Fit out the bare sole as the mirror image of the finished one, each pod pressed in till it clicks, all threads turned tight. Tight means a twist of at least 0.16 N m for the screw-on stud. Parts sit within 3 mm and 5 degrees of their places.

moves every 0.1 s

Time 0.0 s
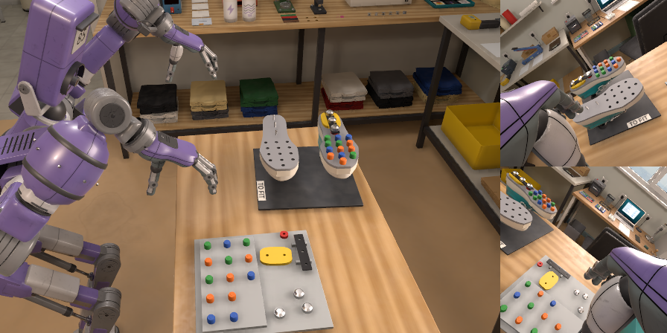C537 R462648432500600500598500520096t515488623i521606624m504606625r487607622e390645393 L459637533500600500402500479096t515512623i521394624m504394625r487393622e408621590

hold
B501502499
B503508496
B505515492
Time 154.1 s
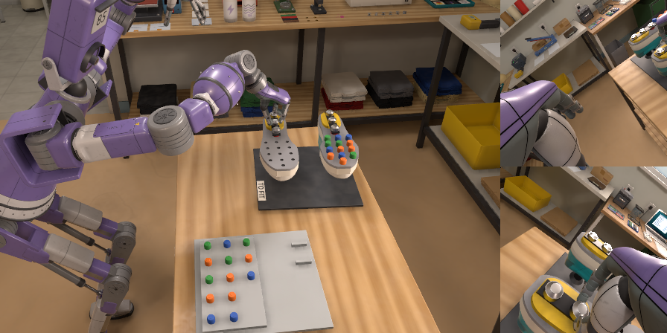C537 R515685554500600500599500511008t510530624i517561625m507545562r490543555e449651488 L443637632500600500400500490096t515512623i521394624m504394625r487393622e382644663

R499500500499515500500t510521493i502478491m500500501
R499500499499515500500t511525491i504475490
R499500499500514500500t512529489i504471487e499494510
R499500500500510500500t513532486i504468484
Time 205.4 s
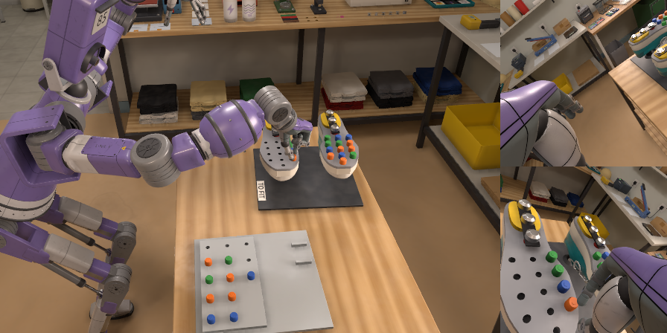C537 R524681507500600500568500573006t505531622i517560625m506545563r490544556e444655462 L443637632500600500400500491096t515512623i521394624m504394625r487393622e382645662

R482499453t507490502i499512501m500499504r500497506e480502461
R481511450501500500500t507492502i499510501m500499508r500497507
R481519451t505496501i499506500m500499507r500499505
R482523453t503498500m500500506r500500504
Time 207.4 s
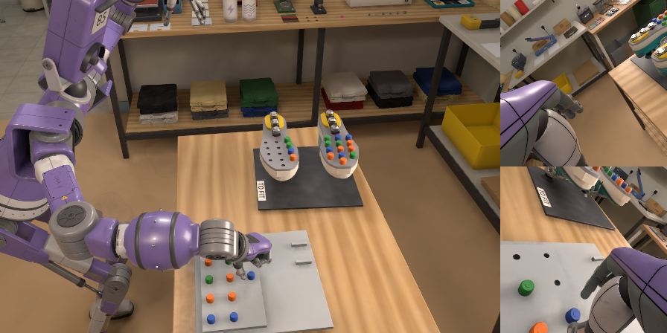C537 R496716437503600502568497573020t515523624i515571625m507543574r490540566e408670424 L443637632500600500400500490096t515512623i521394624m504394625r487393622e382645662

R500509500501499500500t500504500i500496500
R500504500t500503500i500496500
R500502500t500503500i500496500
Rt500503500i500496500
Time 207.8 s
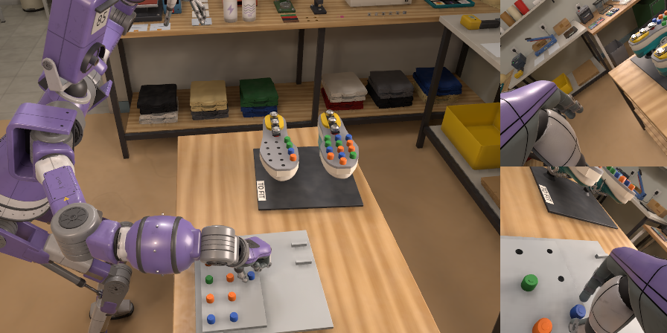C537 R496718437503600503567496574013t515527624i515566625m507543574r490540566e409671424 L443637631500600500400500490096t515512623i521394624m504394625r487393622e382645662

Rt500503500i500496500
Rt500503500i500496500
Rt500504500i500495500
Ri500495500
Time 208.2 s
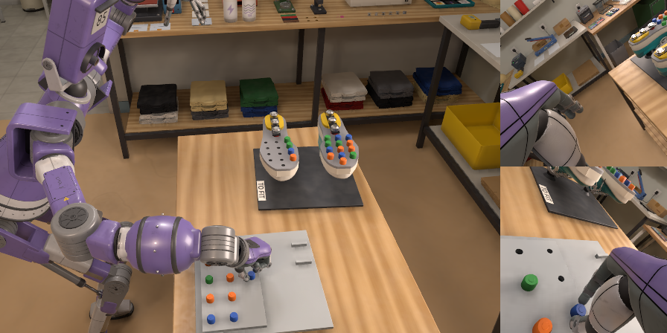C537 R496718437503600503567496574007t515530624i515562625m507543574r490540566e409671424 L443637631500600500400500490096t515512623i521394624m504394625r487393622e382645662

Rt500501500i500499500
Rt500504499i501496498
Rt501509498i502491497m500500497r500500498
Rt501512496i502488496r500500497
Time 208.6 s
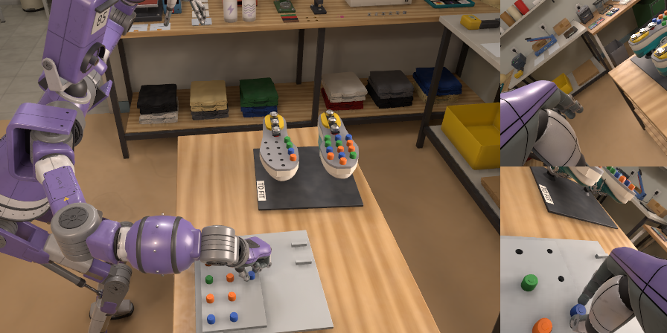C537 R496718437503600503567496574006t515531624i516560625m507544573r490540565e409671424 L443637631500600500400500490096t515512623i521394624m504394625r487393622e382645662

Rt501512496m500500497
Rt501513496i501488496m500500497r500500497
Rm500500497r500500497
Rm500500497
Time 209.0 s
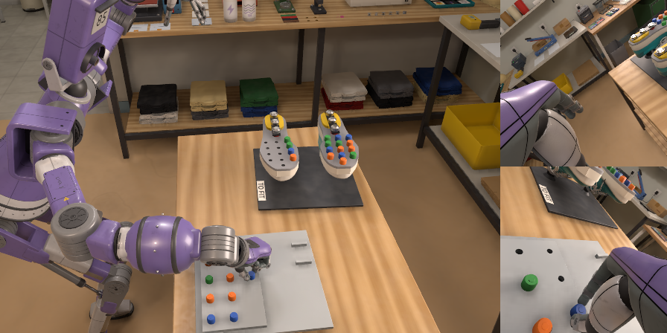C537 R496718437503600503567496574005t515532624i516559625m507544569r490541561e409671424 L443637631500600500400500490096t515512623i521394624m504394625r487393622e382645662

Rm500500497r500501497
R500497500
R500493500m500500497r500501497
R500487500
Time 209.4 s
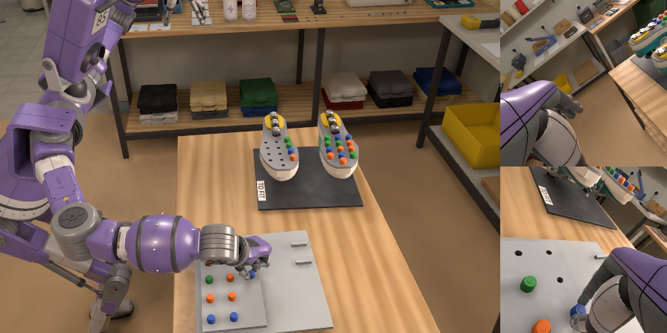C537 R496717437503600503567496574005t515532624i516559625m507544566r490542558e409671424 L443637631500600500400500490096t515512623i521394624m504394625r487393622e382645662

R501483503m500500497r500501498
R503479517
R506478534
R508477542m500501499r500501500
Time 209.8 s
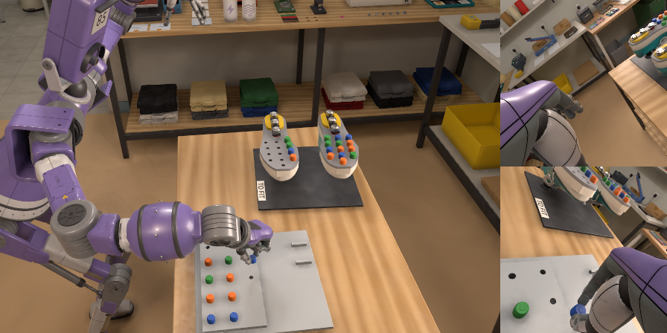C537 R498708444503600503567496574005t515532624i516559625m507544563r490543556e410669424 L443637631500600500400500490096t515512623i521394624m504394625r487393622e382645662

R509476544e513492507
R508476545e514490508
R508477544
R508476544
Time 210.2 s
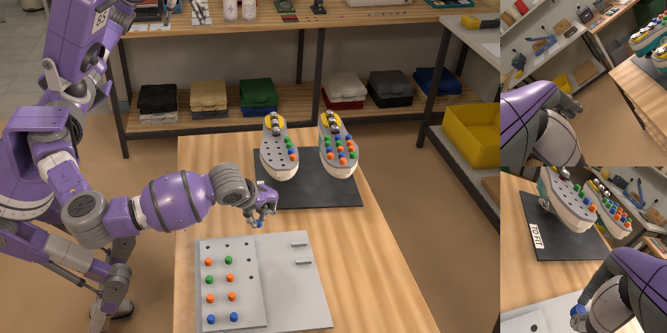C537 R502698464502600503567496574005t515532624i516559625m507545563r490543556e416665428 L443637631500600500400500490096t515512623i521394624m504394625r487393622e382645662

R508476544
R508476543
R508476544
R508477544e521485520
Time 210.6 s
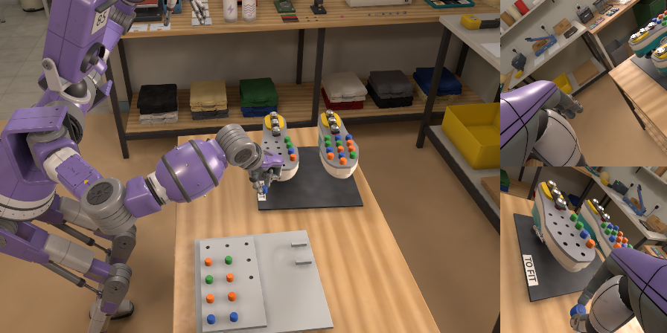C537 R505687483502600503567496574005t515532624i516559625m507545563r490543556e425662435 L443637631500600500400500490096t515512623i521394624m504394625r487393622e382645662

R509477545
R509480546
R508486547
R509492549
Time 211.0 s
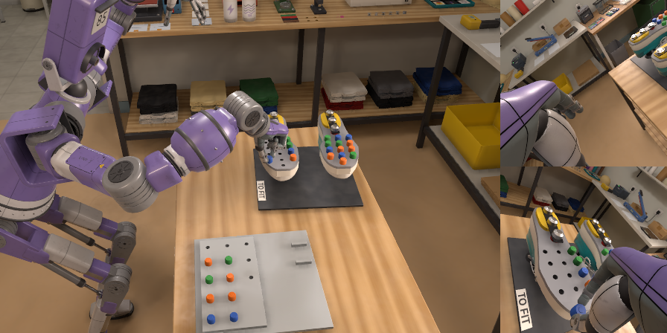C537 R509679503502600503567496574005t515532624i516559625m507545563r490543556e434656446 L443637631500600500400500490096t515512623i521394624m504394625r487393622e382645662

R509498550
R510500550e518494532
R509501547e516492532
R507504542
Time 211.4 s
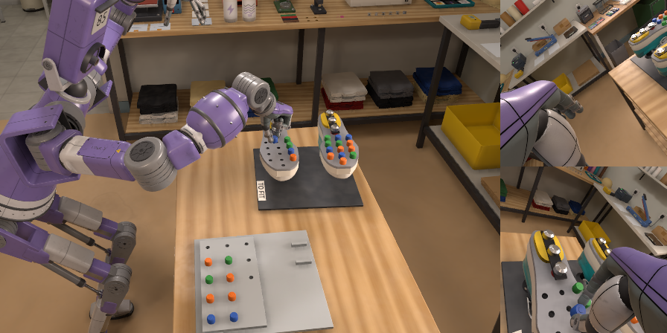C537 R514678525502600503567497574005t515532624i516559625m507545563r490543556e443654461 L443637631500600500400500490096t515512623i521394624m504394625r487393622e382645662

R506508531
R503506517
R501502505
hold
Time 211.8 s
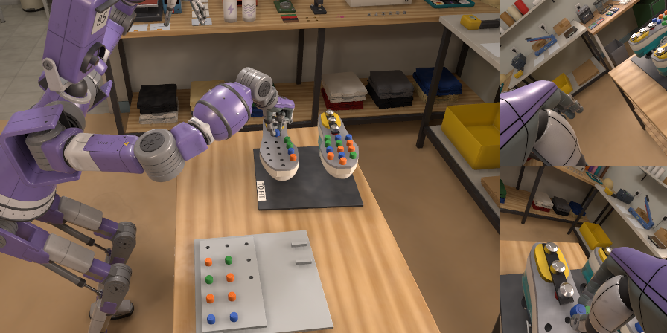C537 R515680534502600503567496574005t515532624i516559625m507545563r490543556e445654467 L443637631500600500400500490096t515512623i521394624m504394625r487393622e382645662

hold
R500506500
R500512499
R500512499
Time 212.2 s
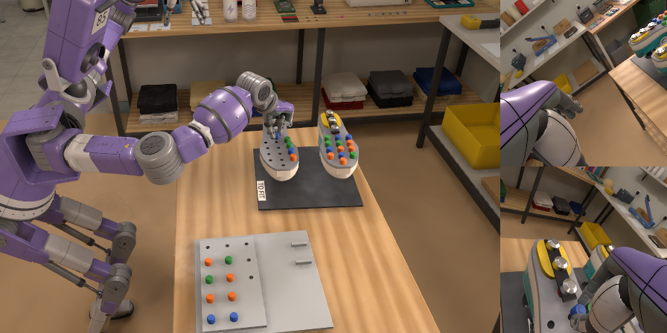C537 R515684533503600503567496574005t515532624i516559625m507545563r490543556e445656466 L443637632500600500400500490096t515512623i521394624m504394625r487393622e382645662

R500510500
R499507500
R499505500
R500503499
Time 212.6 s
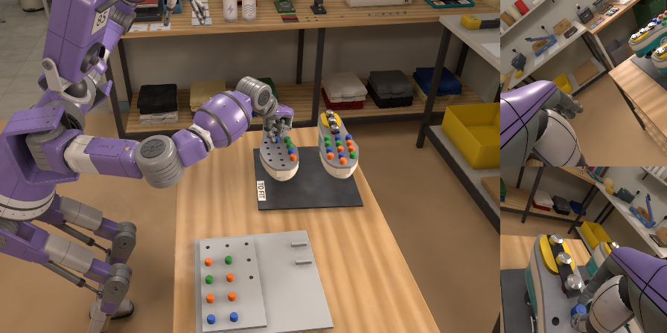C537 R515686534503600503567496574005t515532624i516560625m507545563r490543556e445657465 L443637631500600500400500490096t515512623i521394624m504394625r487393622e382645662

hold
R500501500
hold
Rt503516495i503484494m500500501
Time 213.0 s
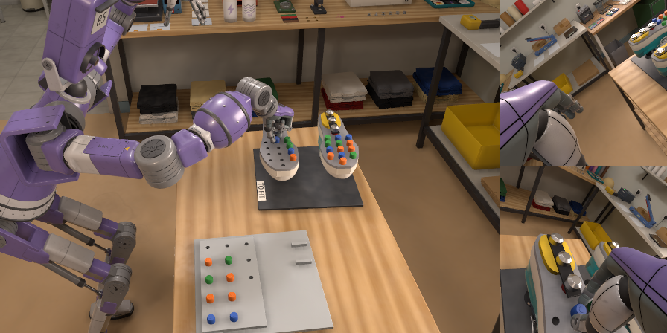C537 R515686534503600503567496574005t515532624i516560625m507545563r490543556e445657465 L443637631500600500400500490096t515512623i521394624m504394625r487393622e382645662

R500502500t504528488i505473487r500499501
R500505500t506538481i508464479
R500510500i508463479
R500514500t506537481r500501499
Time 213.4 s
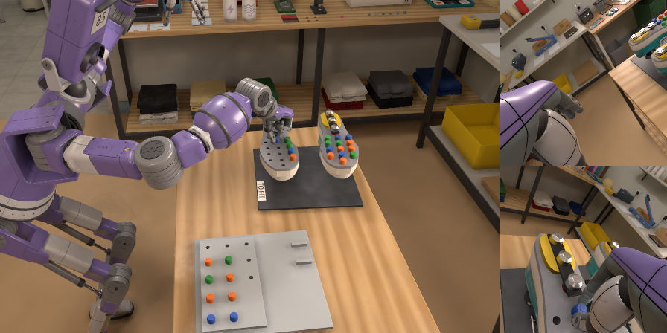C537 R515687534503600504567495574003t515534623i516559625m507545563r490542557e445658465 L443637631500600500400500490096t515512623i521394624m504394625r487393622e382645662

R500518500499500501500m500500499
R501521500t506537481i508463478
R501521500
hold
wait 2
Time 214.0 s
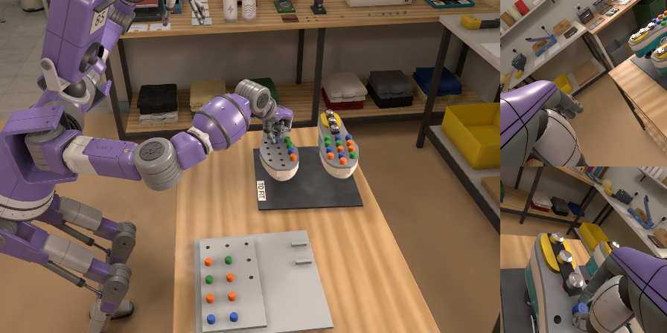C537 R515687534504600504568494573003t514534623i516559625m507545563r490543556e445659465 L442637631500600500400500490096t515512623i521394624m504394625r487393622e382645662

R501510500497500504500t503520493i504479492
R501500501496500505500t500499500i500499500
R501495501i499500500
R498490499t500499500i498501500e499491501
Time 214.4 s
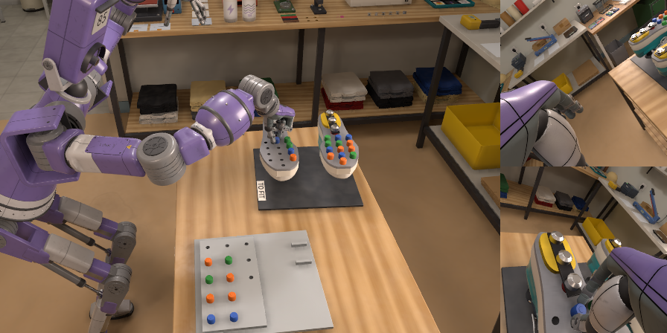C537 R515687534499600500568500574007t514531624i516561625m507545563r490543556e446657468 L443637632500600500400500490096t515512623i521394624m504394625r487393622e382645662

R494480487t500500499i499502499
R490476474t500498500i500502500
R486486462t500491500i499509500m500500502r500498504
R483497453t500490501i499510500m500499507r500499505
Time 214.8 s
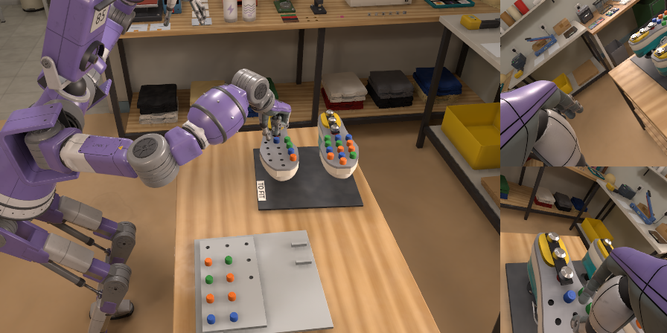C537 R511679523500600500568500574011t514529623i516564625m507545563r490543557e442654459 L443637632500600500400500490096t515512623i521394624m504394625r487393622e381644663

R481503449500500500500m499499506r500499505e476505456
R481504448i500504500m499500506r500499505
R482506451501500500500m500500506r500499504
R482510450m500499504r500499504
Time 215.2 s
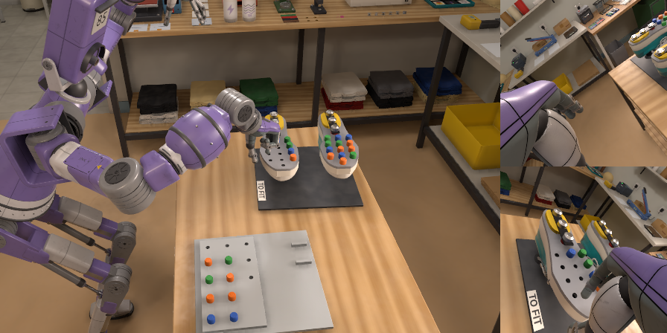C537 R503680501501600501568498573022t514521624i515573625m506544571r490541564e430657441 L443637632500600500400500490096t515512623i521394624m504394625r487393622e382645662

R482519452m500500502
R483524456t501500500m500500501
R483528456500500500500
R483528455
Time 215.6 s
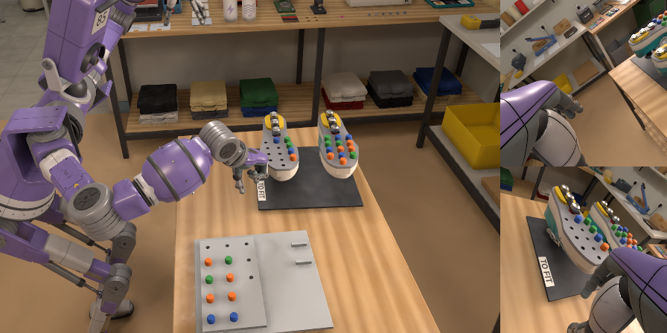C537 R495690481501600501568498573022t515521624i515573625m506543574r490541566e416663428 L443637632500600500400500490096t515512623i521394624m504394625r487393622e382645662

R483528455e468504480
R484528456500500500500
R484527457
R484528457501500500500
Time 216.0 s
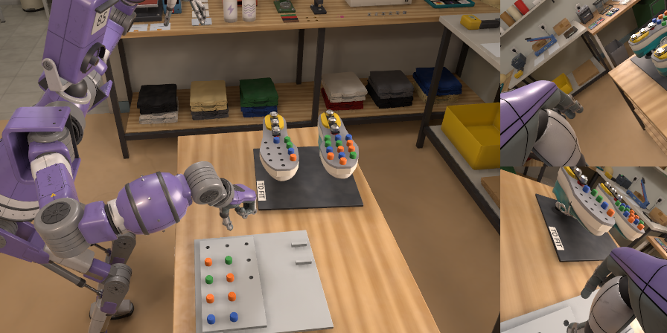C537 R487703461502600502568497573022t515521624i515573625m506543574r490541566e402666421 L443637632500600500400500490096t515512623i521394624m504394625r487393622e382645662

R487526464
R489524472500500500500
R494515484
hold
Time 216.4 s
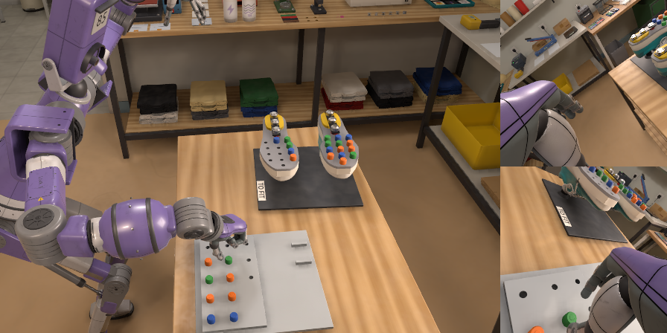C537 R482712449502600503568496574022t515521624i515573625m506543574r490541566e394667418 L443637631500600500400500490096t515512623i521394624m504394625r487393622e382645662

hold
R500500501
R500501501t500502500i500498500
R500508500t500504500i500496500
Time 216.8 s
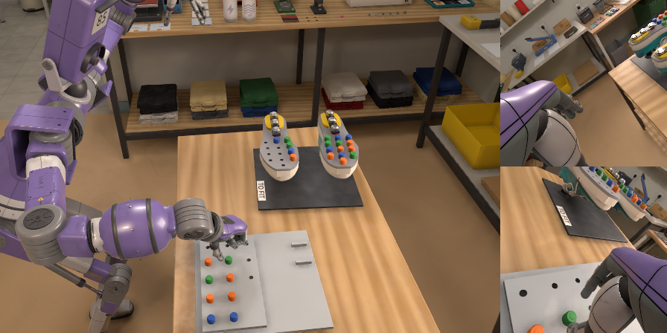C537 R482712449502600503568497573021t515521624i515572625m506543574r490541566e394667418 L443637631500600500400500490096t515512623i521394624m504394625r487393622e382645662

R500515500t500504500
R500515500t500504500i500496500
R500509500t500503500i500496500
R500504500t500503500i500496500
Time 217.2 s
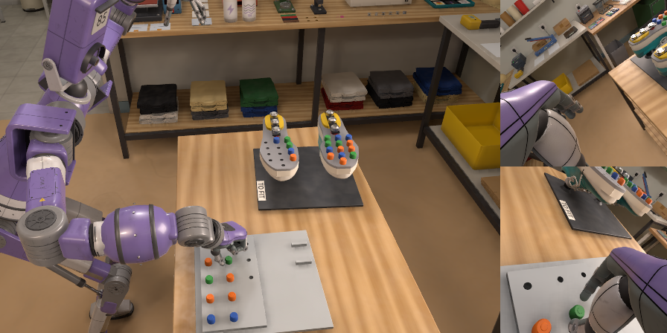C537 R482718449502600503568497574014t515526624i515568625m506543574r490541566e394668418 L443637631500600500400500490096t515512623i521394624m504394625r487393622e382645662

R501502500t500503500i500496500
Rt500503500i500496500
R500500500t500504500i500496500
Ri500496500
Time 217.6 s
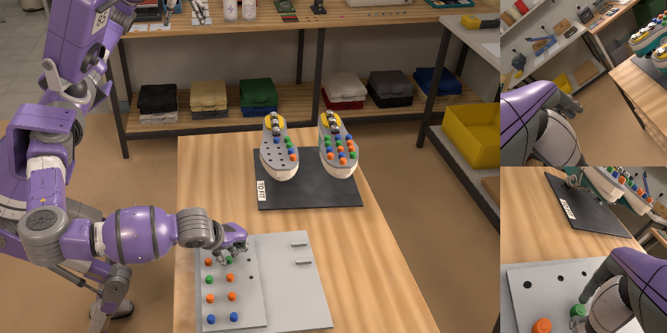C537 R482718449502600503568497574008t515530624i515563625m507543574r490541566e395668418 L443637631500600500400500490096t515512623i521394624m504394625r487393622e382645662

Rt499504500i500496500
Rt500499500i500499500
Rt500504499i501496499
Rt501509497i501491497m500500497r500500497
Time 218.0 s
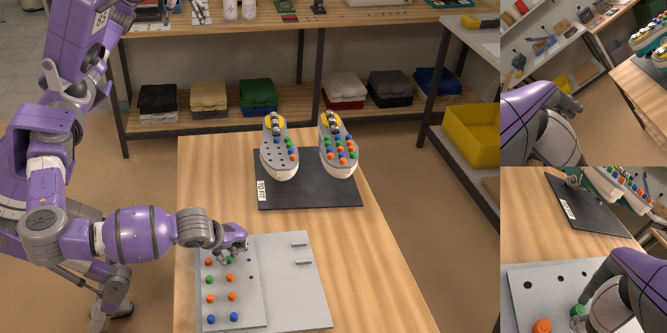C537 R482718449502600503568497574007t515531624i516561626m506543574r490541566e395668418 L443637631500600500400500490096t515512623i521394624m504394625r487393622e382645662

R500497500t501513496i502488496
R500493500m500500497r500500497
R500487500t501512497i502488496m500500497r500500497
R501482503m500500497
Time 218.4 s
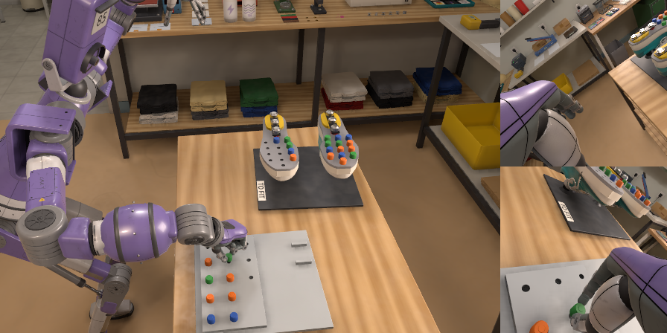C537 R482715449502600503568497573004t515533624i516560625m507544570r490541562e394667418 L443637631500600500400500490096t515512623i521394624m504394625r487393622e382645662

R507478518m500500497r500500497
R515474534m500500497r500501497
R518472542
R519472544m500500497r500501497e531493513
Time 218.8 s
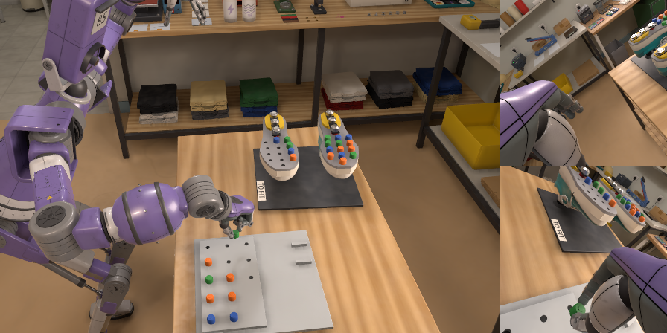C537 R488704461502600502568497574004t515533624i516560625m507544567r490542558e402667421 L443637632500600500400500490096t515512623i521394624m504394625r487393622e382645662

R519471545
R519470545
R519472545m500501498r500501499
R519471545
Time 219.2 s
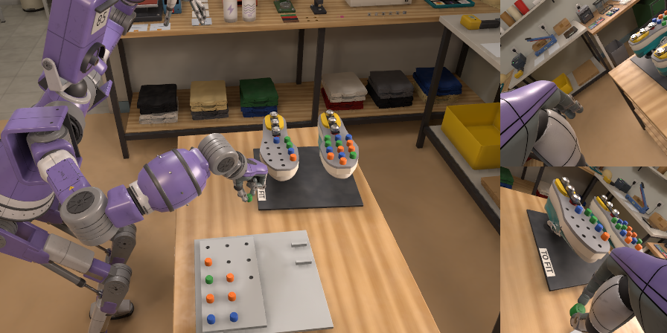C537 R496691481502600502568497573004t515533624i516560625m507544564r490542556e417663429 L443637631500600500400500490096t515512623i521394624m504394625r487393622e382645662

R519471544
R519472545
R519479545e528486531
R520486547e527486534
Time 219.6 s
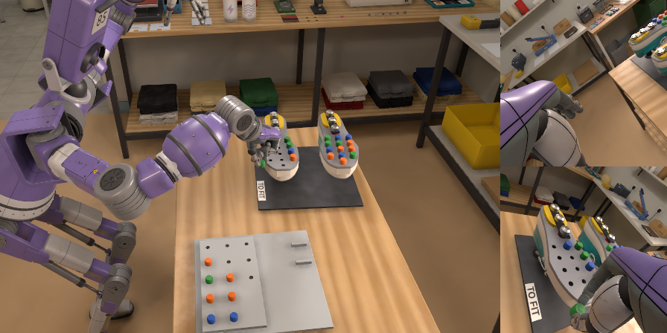C537 R505680500502600502568497574005t515533624i516560625m507545563r490543556e431657442 L443637632500600500400500490096t515512623i521394624m504394625r487393622e382645662

R521493550e526490538
R521499550e525493540
R518504544
R515508535
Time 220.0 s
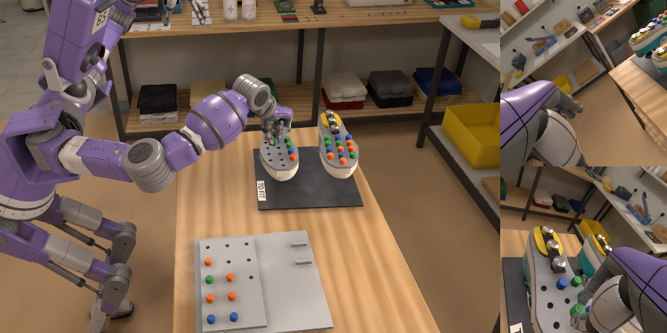C537 R514679521501600502568497574005t515533624i516560625m507545563r490543556e442654459 L443637632500600500400500490096t515512623i521394624m504394625r487393622e382645662

R508506519
hold
R500500499
hold
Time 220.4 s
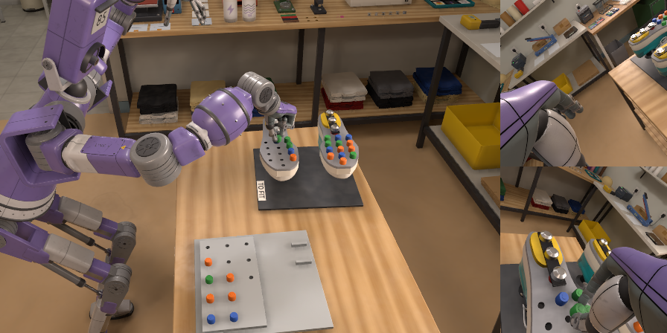C537 R516680526502600502568497573005t515533624i516560625m507545563r490543556e444655463 L443637631500600500400500490096t515512623i521394624m504394625r487393622e382645662

R500501500
R501506500
R501512499
R500512499
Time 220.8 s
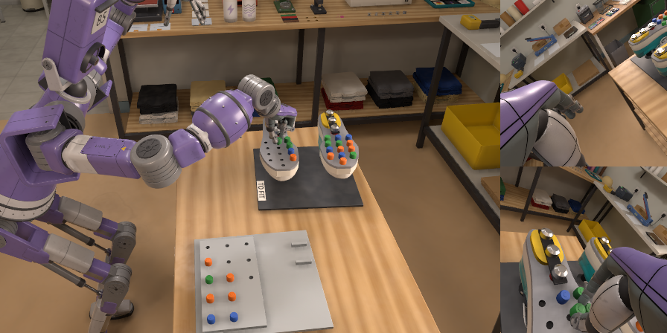C537 R516683526502600502568497573005t515533624i516560625m507545563r490543556e444656463 L443637632500600500400500490096t515512623i521394624m504394625r487393622e382645662

R500510500
R500507500
R500505500
R500504500
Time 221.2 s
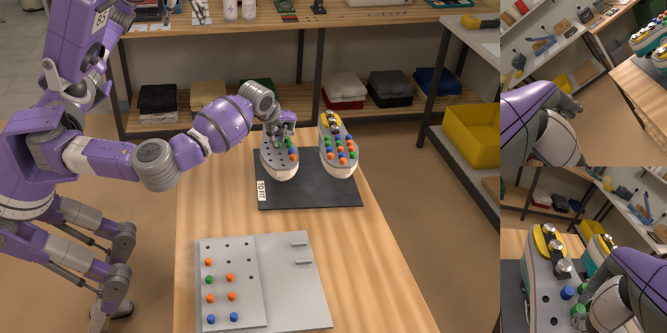C537 R516686526502600503568497573005t515533624i516560625m507545563r490543556e444658462 L443637632500600500400500490096t515512623i521394624m504394625r487393622e382645662

hold
hold
R500503500t502515495i502484494
R500506500t504527488i505473487m500500501r500500501
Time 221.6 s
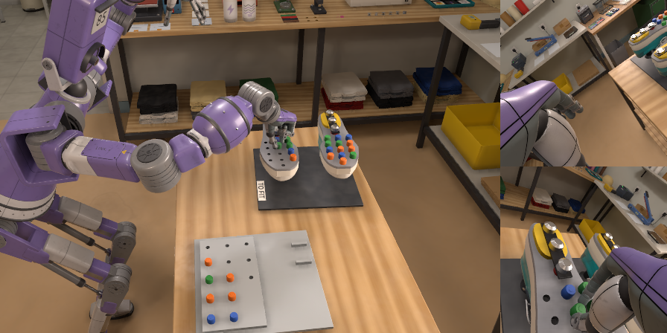C537 R516686526502600503568497573005t515533624i516560625m507545563r490543556e444658462 L443637632500600500400500490096t515512623i521394624m504394625r487393622e382645662

R500510500t506538480i508464479
R500514500i508464479
R500518500m500500499
R501521500t505537481r500500499
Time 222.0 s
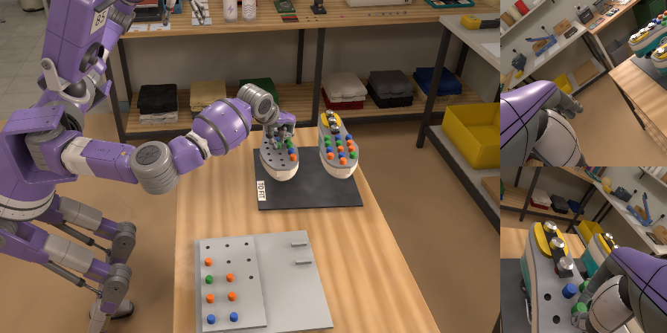C537 R516687526504600503568495573003t515534623i516560625m507545564r490543557e444659461 L443637631500600500400500490096t515512623i521394624m504394625r487393622e382645662

R501521500i508463479
hold
hold
R501510500497499503500t502520493i504480492
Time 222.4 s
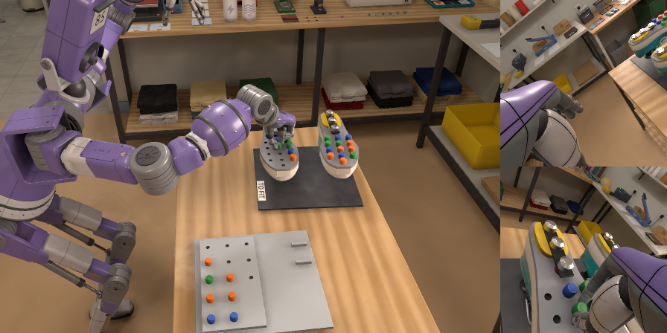C537 R516687526504600503568495573003t515534623i516560625m507545563r490543556e444659461 L442637631500600500400500490096t515512623i521394624m504394625r487393622e382645662

R501501501496499504500t501500500i500499500e502493508
R501495501t500499500i499501500
R499491499t500499500i499502500
R493484489t500500499i500502499
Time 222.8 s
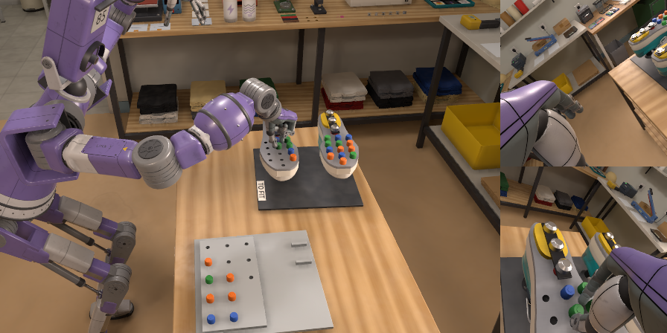C537 R516684526500600500567500574006t516532624i516562625m507545563r490543556e444656464 L443637632500600500400500490096t515512623i521394624m504394625r487393622e381644663

R486481477t500497500i500503500m500500501r500500501
R480488464t499491500i499509500m500500502r500498505
R475495455t499490501i499509501m500499506r500499505e476501457
R473500453m499500506r500499505e471503457
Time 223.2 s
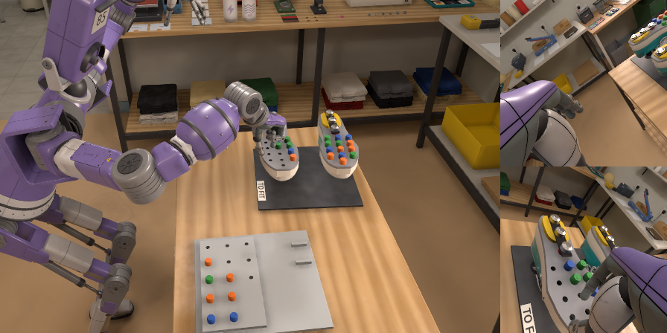C537 R506680509501600500567499574019t515523624i515571625m507544567r490541560e437656450 L443638632500600500400500490096t515512623i521394624m504394625r487393622e382645663

R473502453501500500500i500503500m499500506r500499505
R474509454m500500506r500499505
R475518456i500501500m500500502
R475523457m500500502
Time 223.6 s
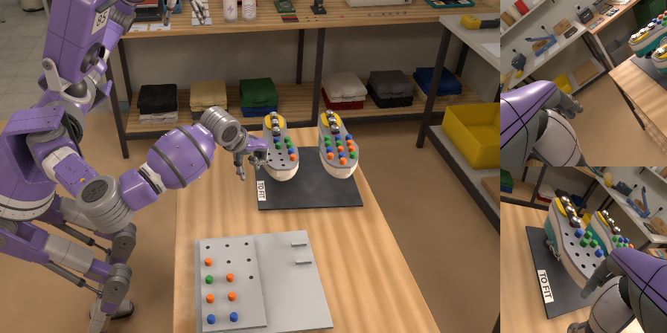C537 R495686489502600501568498574022t514521624i515573625m506544572r490540566e422660433 L443637631500600500400500490096t515512623i521394624m504394625r487393622e382645662

R476524459t501500500m500500502
R477525458m500500502
R476525457501500500500m500500501
R476524458
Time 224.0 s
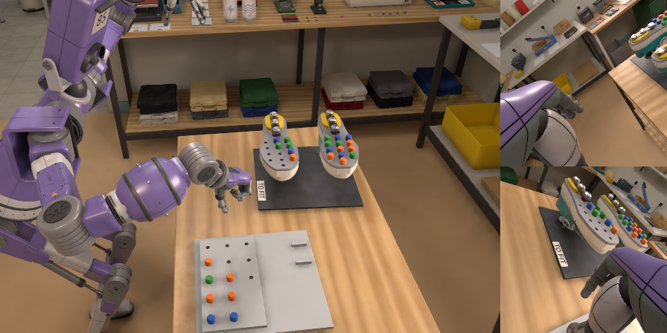C537 R484696471502600502567497574023t515521624i515573625m506544574r490540566e405665422 L443637631500600500400500490096t515512623i521394624m504394625r487393622e382645662

R476525459
R476526458
R477525460500500500500
R480524465
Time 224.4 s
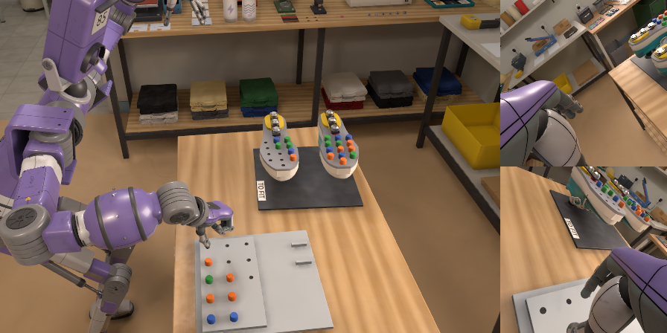C537 R473708453502600502567497574023t515521624i515573625m506544574r490540566e388665417 L443637631500600500400500490096t515512623i521394624m504394625r487393622e382645662

R485521474
R492514485
R498505496500500500500
R500501500
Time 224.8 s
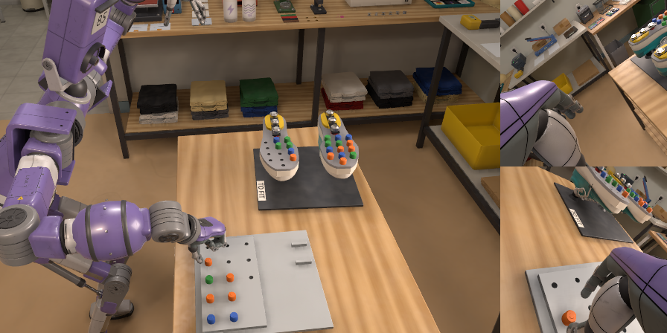C537 R470712447503600502567496574023t515521624i515573625m506544574r490540566e382664416 L443637632500600500400500490096t515512623i521394624m504394625r487393622e382645662

hold
R500501500t500503500i500497500
R500508500t500505500i500495500
R500514500i500495500
R501513500t500504500i500495500
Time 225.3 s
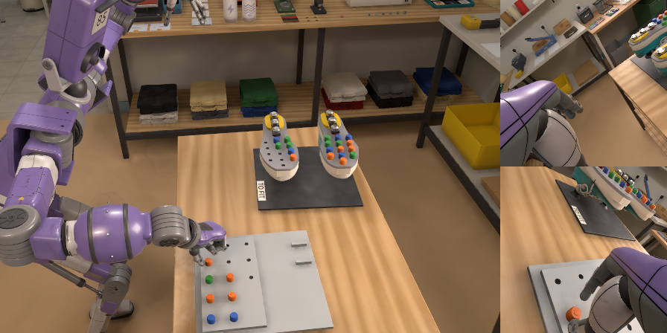C537 R470716447502600502567497574016t515525624i515569626m506544574r490540566e382664416 L443637631500600500400500490096t515512623i521394624m504394625r487393622e382645662

R501509500t500504500i500495500
R500505501t500504500i500495500
Rt500504500i500495500
R500501500t499504500i500494500
